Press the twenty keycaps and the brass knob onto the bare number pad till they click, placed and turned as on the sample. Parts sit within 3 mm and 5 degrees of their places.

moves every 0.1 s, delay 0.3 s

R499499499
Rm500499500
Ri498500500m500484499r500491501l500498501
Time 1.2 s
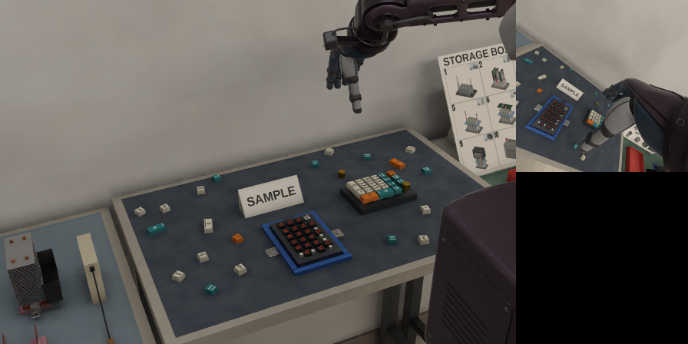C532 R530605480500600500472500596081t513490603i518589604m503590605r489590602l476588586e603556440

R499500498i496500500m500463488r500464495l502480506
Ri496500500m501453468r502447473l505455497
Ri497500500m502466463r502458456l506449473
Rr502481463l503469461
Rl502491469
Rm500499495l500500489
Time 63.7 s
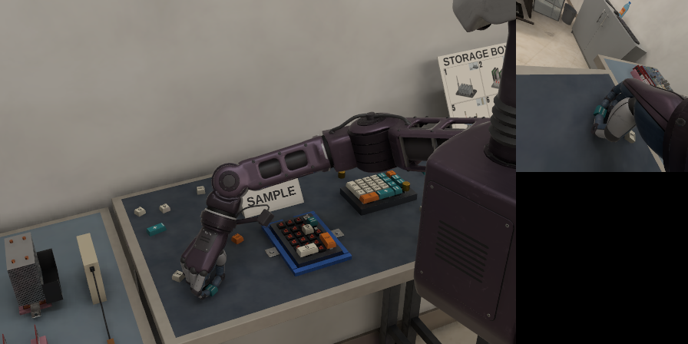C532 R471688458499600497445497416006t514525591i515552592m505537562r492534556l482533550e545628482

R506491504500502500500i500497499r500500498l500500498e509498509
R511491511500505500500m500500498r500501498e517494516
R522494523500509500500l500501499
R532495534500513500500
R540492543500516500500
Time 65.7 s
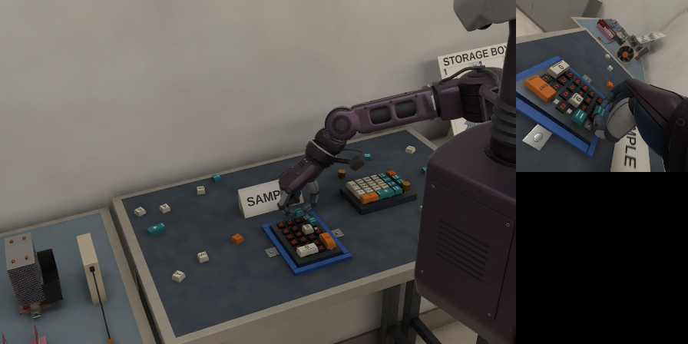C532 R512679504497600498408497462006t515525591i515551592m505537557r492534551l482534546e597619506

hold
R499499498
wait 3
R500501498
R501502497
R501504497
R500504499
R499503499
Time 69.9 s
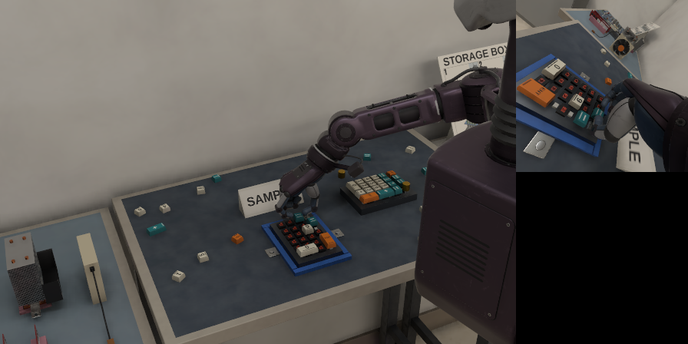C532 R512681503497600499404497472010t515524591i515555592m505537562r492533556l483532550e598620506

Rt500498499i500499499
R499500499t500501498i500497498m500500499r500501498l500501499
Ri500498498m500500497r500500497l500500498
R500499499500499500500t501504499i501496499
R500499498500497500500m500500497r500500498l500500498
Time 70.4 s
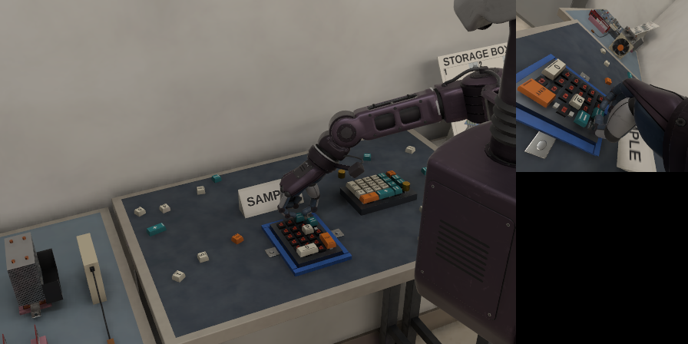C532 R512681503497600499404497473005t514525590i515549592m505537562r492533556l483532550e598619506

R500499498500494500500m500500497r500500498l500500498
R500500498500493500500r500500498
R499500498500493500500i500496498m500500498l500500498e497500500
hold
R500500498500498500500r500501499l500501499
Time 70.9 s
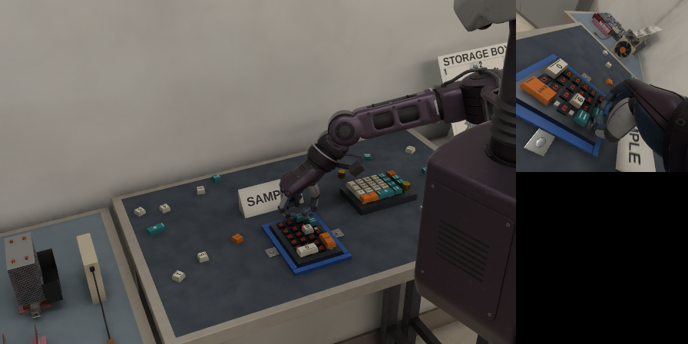C532 R512681503497600499406496467005t515526591i516549592m505537558r492534552l482533547e598620506

R500500499
hold
hold
R500499499t500503499i501497498r500501499
Rt500501500i500499500r500500499
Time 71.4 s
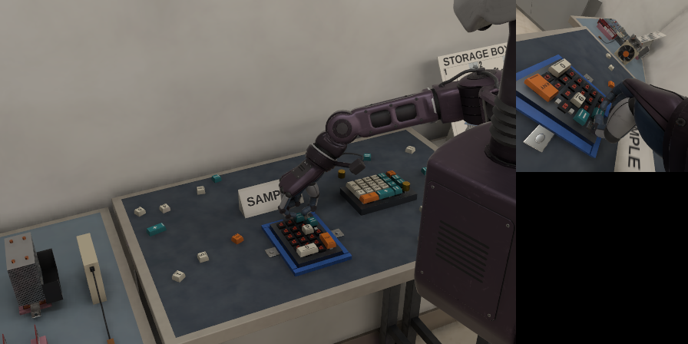C532 R512681503497600498407496462005t515525591i515549592m506537556r492534550l482534546e597620506

Rt500499500i500501500r500499500
R500498499t500496500i499503500r500499501
R500493499t500495500i500505500
R500489499501500499500t500499500i499506500m500500503r500500502l500500501
R505491502503500493500m500500504r500500503l500499503
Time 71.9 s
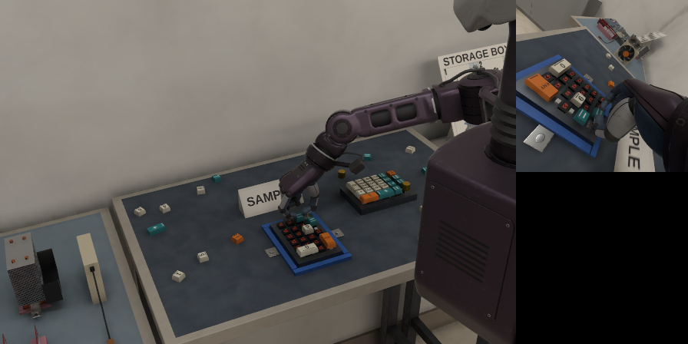C532 R512681503497600498407496463006t515525591i515550592m506537556r492534550l482534546e597620506

R511496505505500488500i500502500m500500505l500499503
R511498506505500488500r499500503
R507499504504500491500l500500501
Rr500500502l500500501
Rm500500501
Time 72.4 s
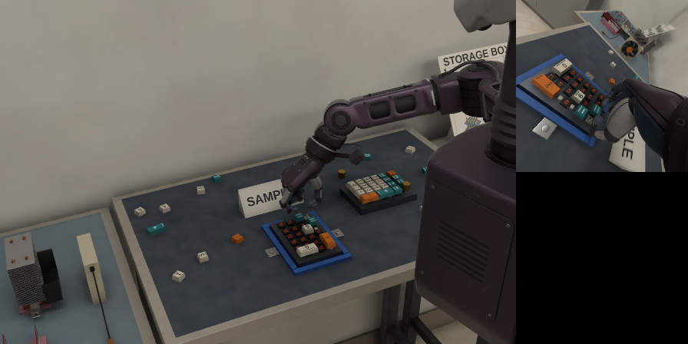C532 R515678505507600503408508463011t515523591i514556592m506536561r492534553l482533548e596616506

R500499499
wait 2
R500504498
R500509498500500499500
R500514498
R500514499
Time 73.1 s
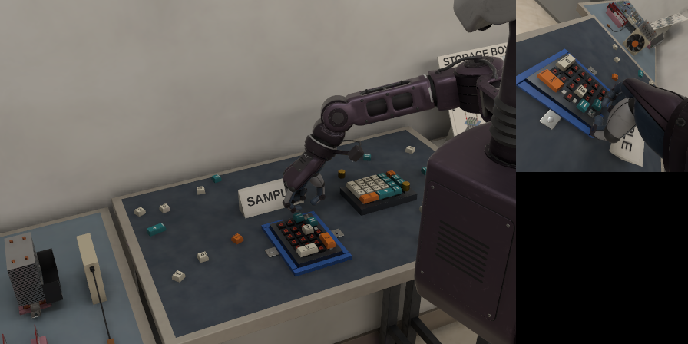C532 R516678506513599505408514463011t515523591i515556592m505537562r492534556l482533550e595614506

R501512499
R502509500i499502503
R503499500i499503504
R503490500e504490501
R502489499501500499500i499503504
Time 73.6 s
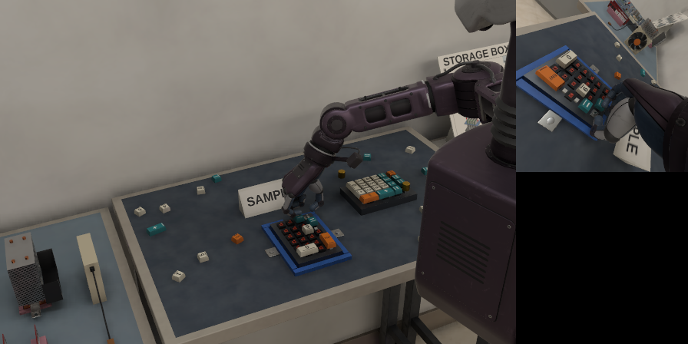C532 R516681505512599505408513463009t515523591i515553588m505537562r492534556l482533550e594617506

Ri500501501
Ri500499499
R499499499
hold
R498495498t499494501i499506499
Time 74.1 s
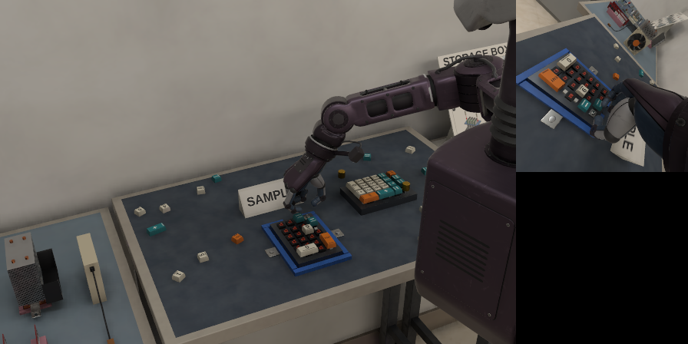C532 R517678506513599506408514463011t515523591i514557593m506537563r492534556l482533550e595614506

R495487496
R484483491499500502500t499495500
R467486484499500503500
R452492477498500504500
R441496472498499505500e452504491
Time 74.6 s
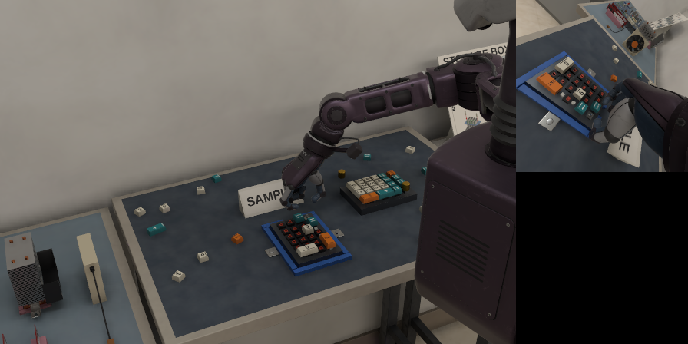C532 R515675505513599506408514463018t514518591i514561591m506537563r492534556l482533550e594613507

R437499470498499506500e449504487
R436500469498500507500e445508482
R437503470498500507500e448512477
R441510472498500506500e450516472
R453520477499500505500
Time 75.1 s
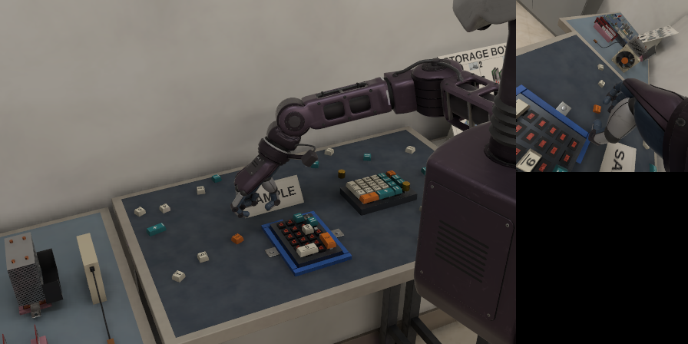C532 R489672493505600502408506461020t513517591i514562591m506537563r492534556l482533550e575613503

R469528484499500504500
R484528492
R495521497
R499511499
R500505499
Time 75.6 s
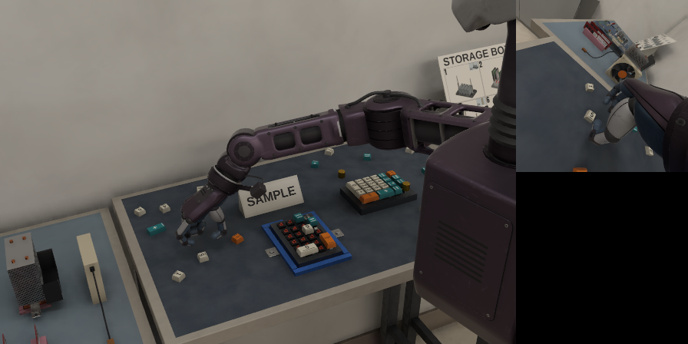C532 R466681481498600498408497461020t513517591i514562591m506537563r492534556l482533550e553622490

hold
hold
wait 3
R501506500t501506499i501494500
R501511500t501506500i501496500
R501509500500499501500t500503499i500498499m500500498r500500498l501500499
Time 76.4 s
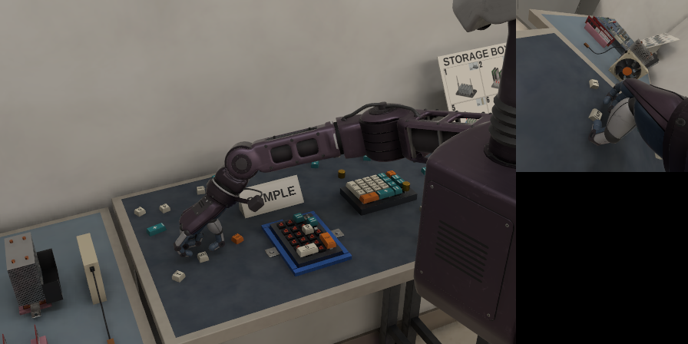C532 R465685481497600498408497461020t513517591i514562591m506537563r492534556l482533550e551626487

Rt500507500i500495500m499500500r499500500l501500501
R501500500501500500500
R500500499t500501500m500500501r500500501l500500501
Rt501500500i500496500
hold
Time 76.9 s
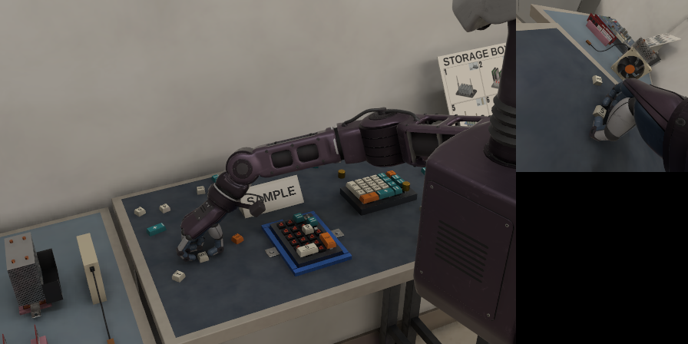C532 R465688482496600498408496461011t514523590i514557591m505537562r492534555l482533549e551629487

Rt500502500
Rt500500499
R501498499t500501499i501497499m500500498r500500498l500500498
R500497499m500500497
R500494499t500503499r500500497l501500498
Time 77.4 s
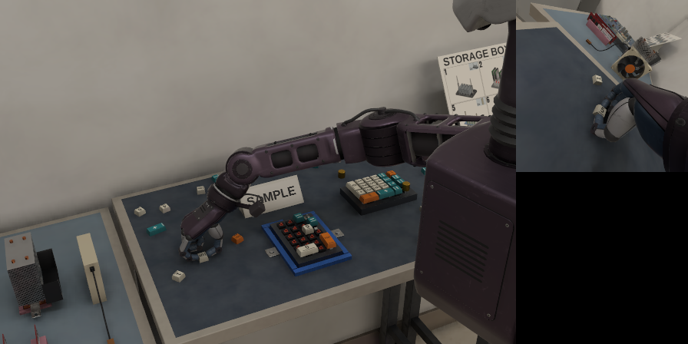C532 R465688482497600499408497461006t515526591i515552592m505536562r492534556l482533550e551628486

R500492498500501500500i500497499m500500497l501500498
R505490499500505500500r500500498
R512491501500511500500m500500498r500501498e516482517
R522493503500520500500l500501499e523475523
R530497502500527500500e529482523
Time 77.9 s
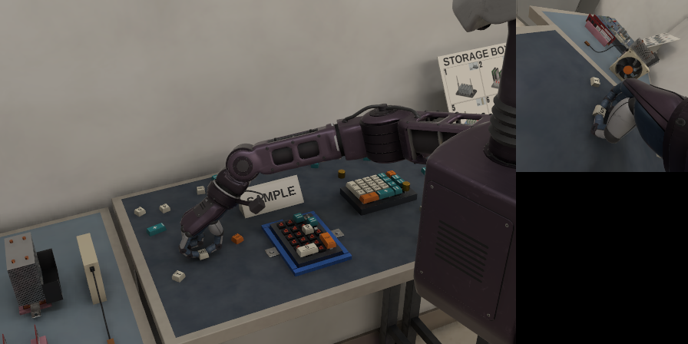C532 R465686482497600499408497462006t514525590i515551592m505536558r492534553l483533547e551627487

R536499501499531500500e537501520
R541498502499538500500e540515516
R545494505500543500500
R547486506500546501500e531509509
R548482505500547500500e521499507
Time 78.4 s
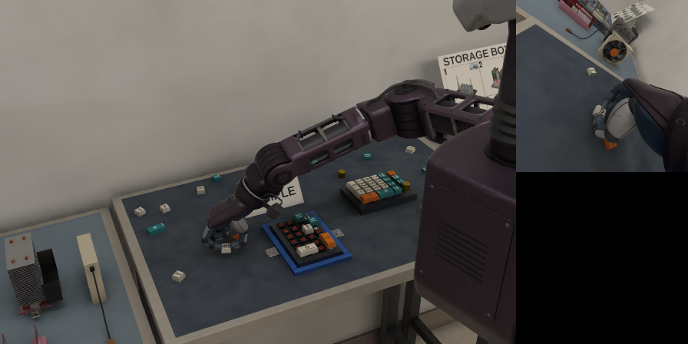C532 R479684483497600500400497501006t514525590i515551592m505536557r492534551l482534546e563620497

R547484504500547500500e511485507
R545491503500544499500e491455505
R538496503500537499500e478436501
R532499505501531498500
R521503504501520498500e480462493
